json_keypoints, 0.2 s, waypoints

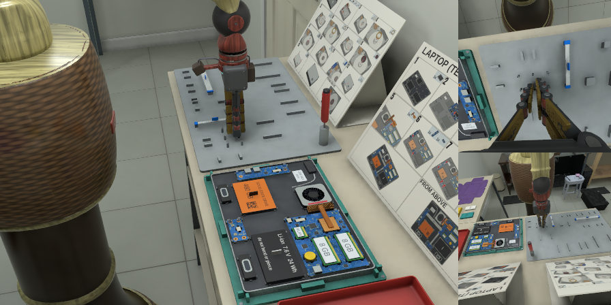R 482 58 885, 0 0 -100, -1 100 0, 6. Camera 384 -1005 1539, 6 82 -56, 99 -10 -5
{"arm": {"points": [482.3, 58.3, 1005.1, 482.3, 45.1, 885.1, 482.1, 70.8, 885.1]}}

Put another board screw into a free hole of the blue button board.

{"arm": {"points": [482.3, 54.5, 1019.4, 482.2, 44.2, 899.4, 482.0, 64.2, 899.3]}}
